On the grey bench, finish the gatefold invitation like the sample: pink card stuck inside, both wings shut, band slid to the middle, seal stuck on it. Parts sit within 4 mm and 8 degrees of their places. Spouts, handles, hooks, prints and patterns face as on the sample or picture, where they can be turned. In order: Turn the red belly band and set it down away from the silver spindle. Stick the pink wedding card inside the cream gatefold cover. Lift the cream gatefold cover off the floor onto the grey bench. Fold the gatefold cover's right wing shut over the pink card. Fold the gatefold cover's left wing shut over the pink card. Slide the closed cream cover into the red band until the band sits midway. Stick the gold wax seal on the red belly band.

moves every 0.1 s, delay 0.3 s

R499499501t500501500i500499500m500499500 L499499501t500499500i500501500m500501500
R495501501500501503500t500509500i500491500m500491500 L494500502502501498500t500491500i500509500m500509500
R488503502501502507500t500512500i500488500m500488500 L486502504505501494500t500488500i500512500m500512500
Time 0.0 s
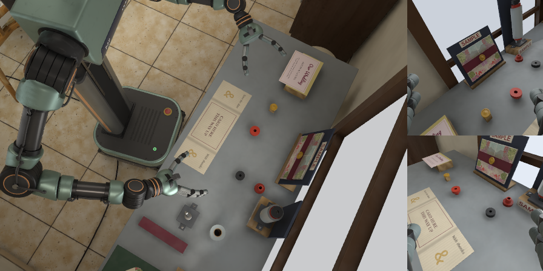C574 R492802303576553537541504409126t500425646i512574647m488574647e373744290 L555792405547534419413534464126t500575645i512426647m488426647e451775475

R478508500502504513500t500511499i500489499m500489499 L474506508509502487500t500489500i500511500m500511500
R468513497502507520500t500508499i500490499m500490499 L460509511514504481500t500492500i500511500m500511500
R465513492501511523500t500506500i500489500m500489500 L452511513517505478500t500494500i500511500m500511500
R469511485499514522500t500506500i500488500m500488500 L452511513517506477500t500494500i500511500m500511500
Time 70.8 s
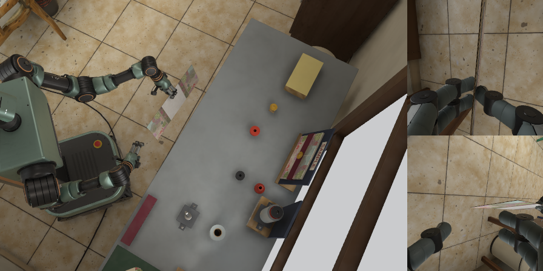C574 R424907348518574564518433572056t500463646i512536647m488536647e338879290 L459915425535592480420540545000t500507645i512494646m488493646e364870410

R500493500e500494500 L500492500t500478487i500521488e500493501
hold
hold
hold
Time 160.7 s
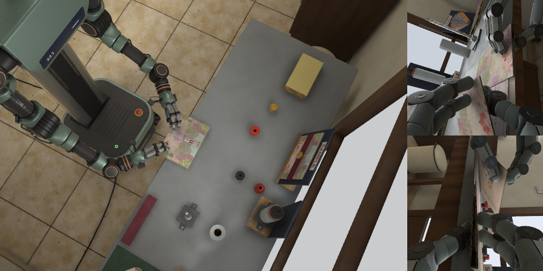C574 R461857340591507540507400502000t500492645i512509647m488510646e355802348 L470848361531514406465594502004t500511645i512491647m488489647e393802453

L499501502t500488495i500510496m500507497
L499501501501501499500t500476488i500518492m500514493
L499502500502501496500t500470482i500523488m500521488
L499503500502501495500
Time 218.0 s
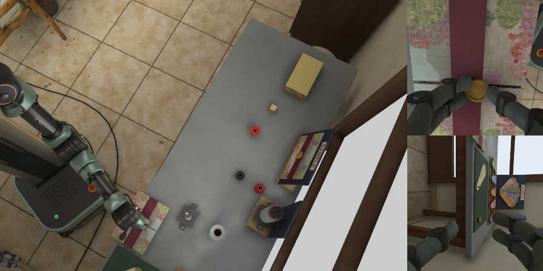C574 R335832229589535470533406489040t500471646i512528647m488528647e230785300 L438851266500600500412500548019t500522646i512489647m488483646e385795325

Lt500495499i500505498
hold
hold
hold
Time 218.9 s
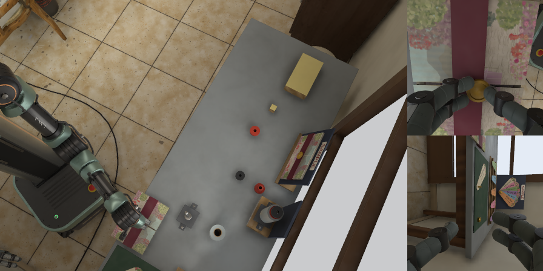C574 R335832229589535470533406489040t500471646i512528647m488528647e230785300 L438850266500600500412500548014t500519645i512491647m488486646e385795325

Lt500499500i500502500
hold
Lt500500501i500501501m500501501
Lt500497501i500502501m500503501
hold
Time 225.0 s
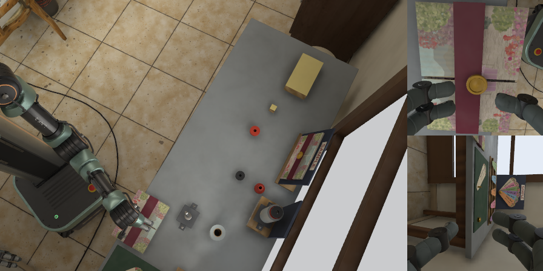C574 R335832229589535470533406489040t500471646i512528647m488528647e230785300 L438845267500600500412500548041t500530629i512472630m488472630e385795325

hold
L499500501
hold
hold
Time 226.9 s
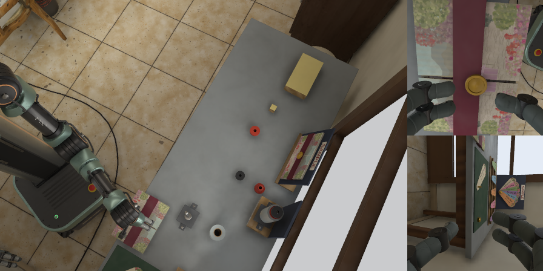C574 R335832229589535470533406489040t500471646i512528647m488528647e230785300 L438847267500600500411500546041t500530629i512472630m488472630e385795326

L500513500
L499511500
L500508500
L500505501
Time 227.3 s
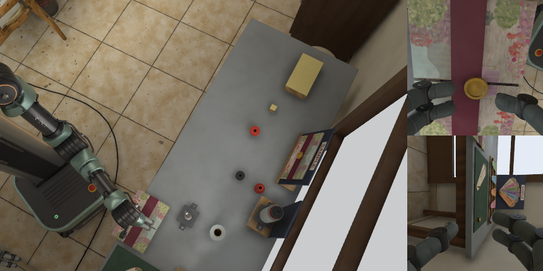C574 R335832229589535470533406489040t500471646i512528647m488528647e230785300 L438850267500600500411500547041t500530629i512472630m488472630e385795326

L500503501
hold
hold
hold
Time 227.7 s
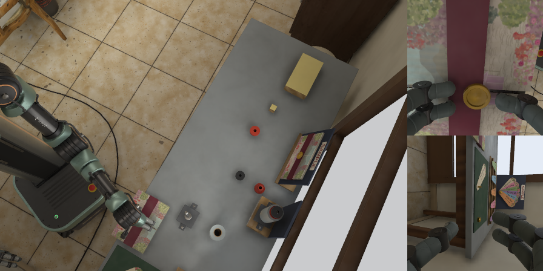C574 R335832229589535470533406489040t500471646i512528647m488528647e230785300 L438854267500600500411500547041t500530629i512472630m488472630e385795326

hold
L499500501
L499501501
hold
L500500500
hold
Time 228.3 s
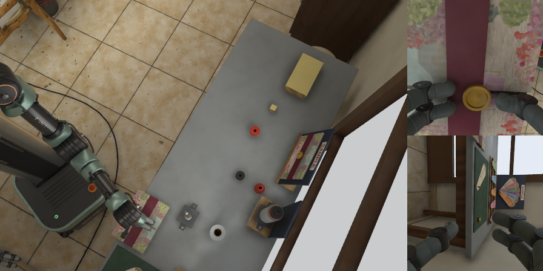C574 R335832229589535470533406489040t500471646i512528647m488528647e230785300 L438855267500600500411500547041t500530629i512472630m488472630e385795326

hold
hold
L499500501
hold
hold
Lt500494500i500505500m500505500
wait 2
Lt500502500i500504500m500504500
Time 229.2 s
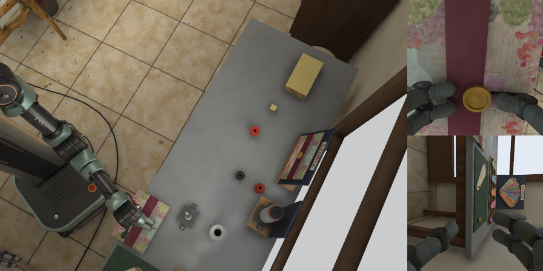C574 R335832229589535470533406489040t500471646i512528647m488528647e230785300 L438856267500600500411500547041t500530629i512472630m488472630e385795326

L500500500t500503500i500504501m500504501
Li500504501m500504501
Li500504501m500504501
Li500505500m500505500
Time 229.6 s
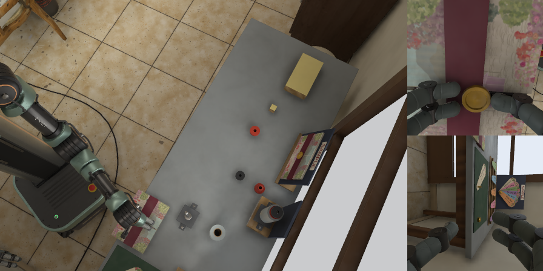C574 R335832229589535470533406489040t500471646i512528647m488528647e230785300 L438856267500600500411500547031t500526629i512477630m488478630e385795326

Li500505500m500505500
Li500505500m500505500
Li500504500m500499500
Li500504500
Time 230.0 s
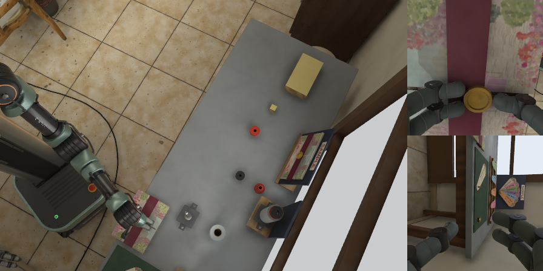C574 R335832229589535470533406489040t500471646i512528647m488528647e230785300 L438856267500600500411500547028t500528629i512483630m488483630e385795326

Li500505500
Lt500494499i500501500m500501500
Lt500492498i500501499m500503499
hold
Lt500494499i500503499
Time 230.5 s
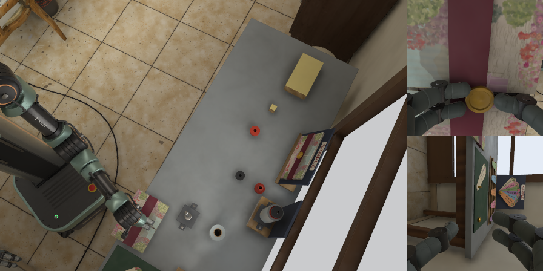C574 R335832229589535470533406489040t500471646i512528647m488528647e230785300 L438856267500600500411500547026t500528630i512487630m488483630e385795326

Lt500495499
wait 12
L500498501
L500496501
L500494501
L500494501
hold
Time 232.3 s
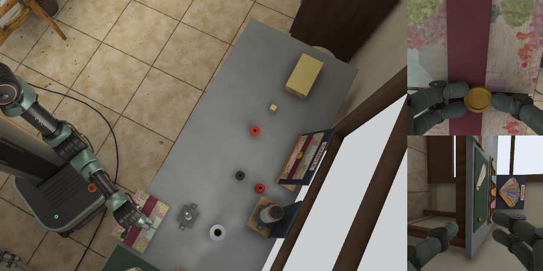C574 R335832229589535470533406489040t500471646i512528647m488528647e230785300 L438855267500600500411500547024t500525630i512485631m488483630e385795326

L500497500
hold
hold
Li500505497m500504499
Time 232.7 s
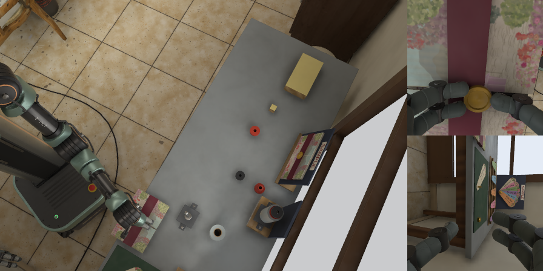C574 R335831229589535470533406489040t500471646i512528647m488528647e230785300 L438854267500600500411500547024t500525630i512485631m488483630e385795326

L499500501
L499502501
L499503500
L499503500
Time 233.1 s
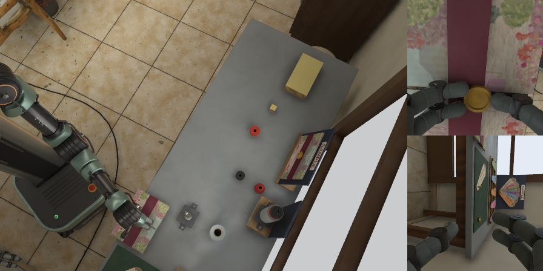C574 R335832229589535470533406489040t500471646i512528647m488528647e230785300 L438854267500600500411500547024t500525630i512485631m488483631e385795326

L500502501
L500501501
hold
hold
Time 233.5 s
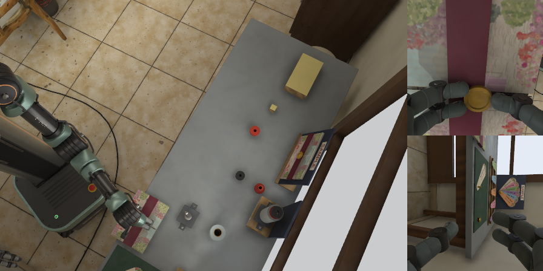C574 R335832229589535470533406489040t500471646i512528647m488528647e230785300 L438855267500600500411500547023t500525630i512485631m488483631e385795326

Lt500498499i500502499m500502499
Lt500500499i500501500m500501500
Lt500501500i500498500m500498500
Lt500503500i500497500m500497500
Lt500504500i500495500m500495500
hold
L499499501t500501500
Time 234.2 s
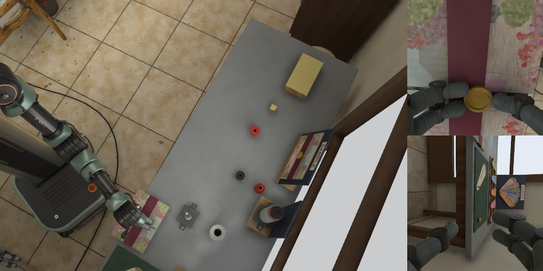C574 R335832229589535470533406489040t500471646i512528647m488528647e230785300 L438855267500600500411500547026t500527630i512485631m488483631e385795326

Lt500498500
Lm500499500
hold
hold
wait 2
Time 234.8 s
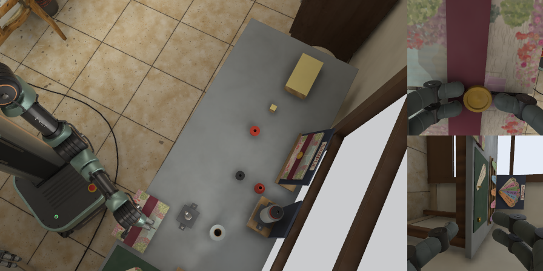C574 R335832229589535470533406489040t500471646i512528647m488528647e230785300 L438855267500600500411500547031t500528630i512481631m488478631e385795326

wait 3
L499500501499500497500
L499500501498500495500
L499501501497500494500t500499500i500496500m500498500
L499501501496500493500
L499501501496500493500
L499500500497500494500
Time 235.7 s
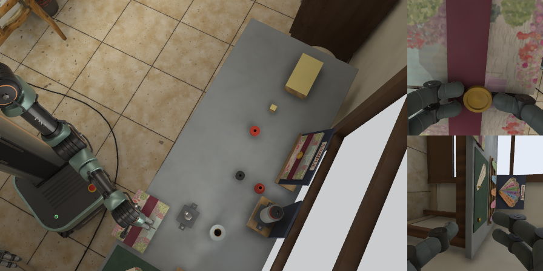C574 R335832229589535470533406489040t500471646i512528647m488528647e230785300 L438856267504600499412504546031t500528630i512481631m488478631e383796327

hold
hold
L500500501
hold
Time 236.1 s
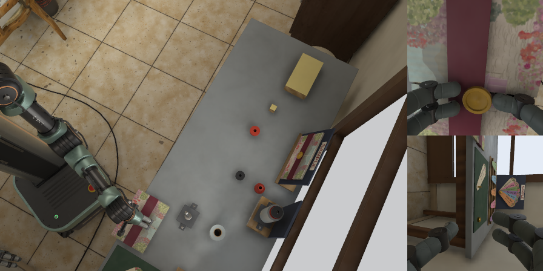C574 R335832229589535470533406489040t500471646i512528647m488528647e230785300 L438856267513599493412515546033t500527630i512477631m488477631e378798330

hold
hold
Lt500493500i500505500m500505500
L499500501
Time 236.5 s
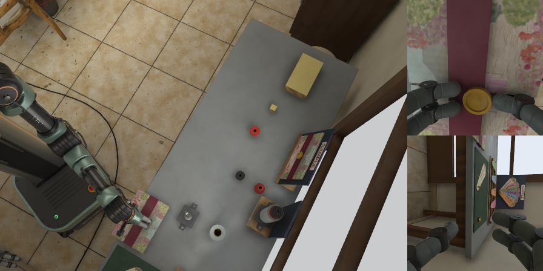C574 R335832229589535470533406489040t500471646i512528647m488528647e230785300 L438856267514599493413516546033t500527630i512477631m488477631e377799330

Lt500499500i500505500m500505500
Li500505500m500501500
Li500505500
Lt500500499i500500501
Lt500494497i500503499m500504498
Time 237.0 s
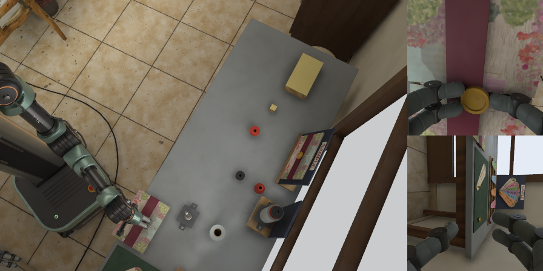C574 R335832229589535470533406489040t500471646i512528647m488528647e230785300 L438856267514599493413516546026t500524630i512481630m488480631e377799331

Lt500488494i500507496m500509496
Lt500485493i500510495m500512495
Lt500487494m500511495
Lt500487495i500511495m500512495
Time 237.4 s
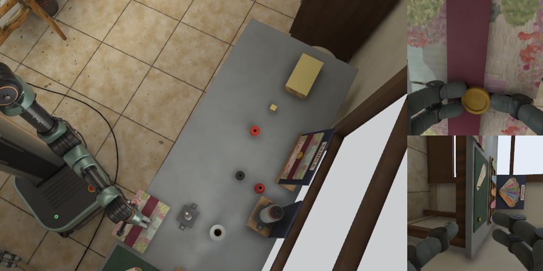C574 R335832229589535470533406489040t500471646i512528647m488528647e230785300 L438856267514599493413516546024t500523629i512483630m488481630e377799331

hold
L499501501
hold
hold
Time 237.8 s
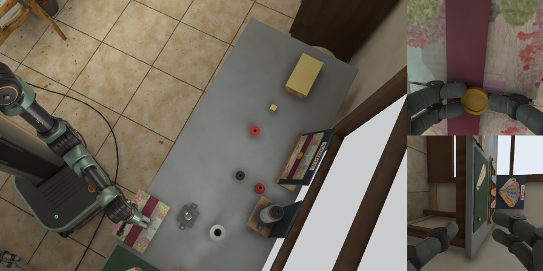C574 R335832229589535470533406489040t500471646i512528647m488528647e230785300 L438856267514599493413516546022t500521628i512483630m488481630e377799331

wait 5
L499501501500500501500
L499502501501500503500
L499502501502500504500i500512494m500513494
L499503501503500505500
L500503501503500505500
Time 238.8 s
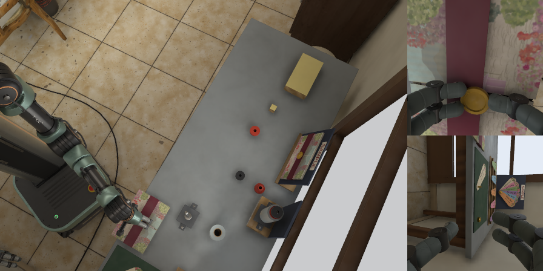C574 R335832229589535470533406489040t500471646i512528647m488528647e230785300 L438856267514599493413516546022t500521629i512483630m488481630e377799331

L499503501503500506500
L499502501503500507500
L499502501504500508500
L499502501504500507500
